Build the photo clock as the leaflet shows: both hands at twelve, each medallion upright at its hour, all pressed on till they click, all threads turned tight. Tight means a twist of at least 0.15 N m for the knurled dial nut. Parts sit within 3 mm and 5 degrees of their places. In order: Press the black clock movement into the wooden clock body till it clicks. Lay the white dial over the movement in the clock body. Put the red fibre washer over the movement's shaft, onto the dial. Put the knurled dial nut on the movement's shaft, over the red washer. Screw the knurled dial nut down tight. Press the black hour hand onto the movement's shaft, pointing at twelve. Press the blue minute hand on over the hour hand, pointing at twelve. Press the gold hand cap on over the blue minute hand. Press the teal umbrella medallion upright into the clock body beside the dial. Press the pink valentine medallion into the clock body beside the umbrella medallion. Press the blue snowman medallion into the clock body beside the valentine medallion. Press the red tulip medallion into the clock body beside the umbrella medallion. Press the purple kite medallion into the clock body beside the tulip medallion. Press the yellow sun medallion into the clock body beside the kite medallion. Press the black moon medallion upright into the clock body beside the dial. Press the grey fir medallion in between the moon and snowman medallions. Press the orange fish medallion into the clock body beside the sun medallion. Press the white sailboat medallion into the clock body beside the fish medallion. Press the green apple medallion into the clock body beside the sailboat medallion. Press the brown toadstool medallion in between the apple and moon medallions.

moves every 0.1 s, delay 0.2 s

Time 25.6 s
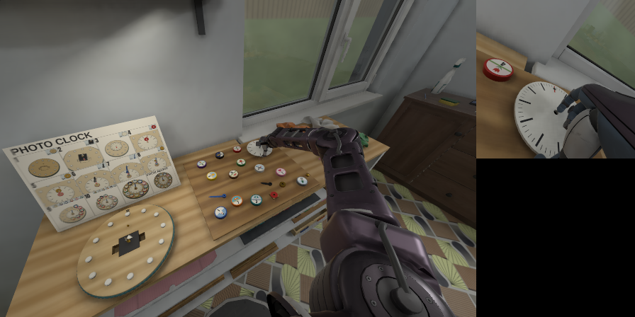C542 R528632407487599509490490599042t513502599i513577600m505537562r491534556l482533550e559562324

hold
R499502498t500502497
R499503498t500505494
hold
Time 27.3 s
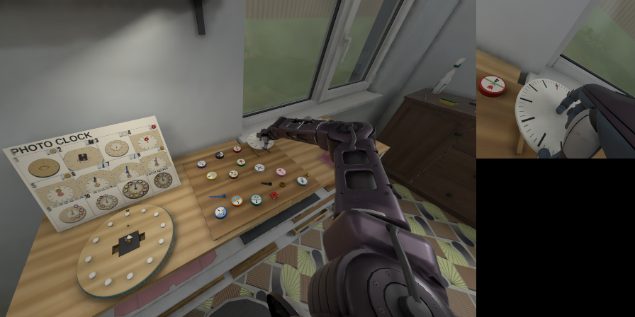C542 R528617407487599509490489599034t513508596i513573600m505537556r492534551l482533546e564554322

hold
Rt501509499m500501498r500501498l500501499
hold
B499503500
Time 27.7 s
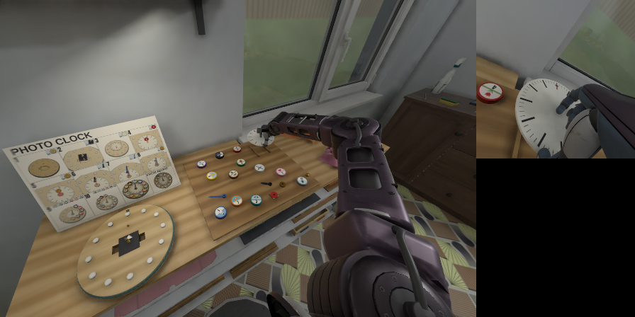C542 R528614407487599509490490599034t513508596i513573600m505537554r492534549l482534544e564553322

B496513500
B492526499
Ri500490499r500501499l500500499 B488540499
B485550499
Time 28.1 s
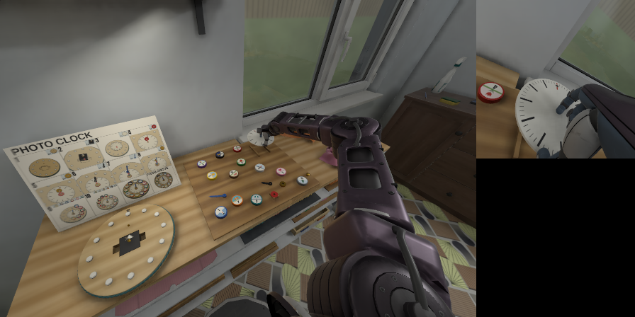C542 R527615406487599509490490599035t513508597i513573600m505538553r492535547l482535543e562552319

B483557499
B483560499
B483560499
B484555499
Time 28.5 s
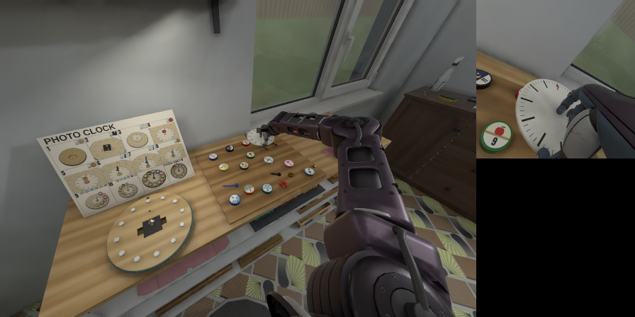C542 R528614407487599509490490599035t513508597i512573600m505538553r492535547l481535543e562552319

B485548499
B488538499
B493525499
hold
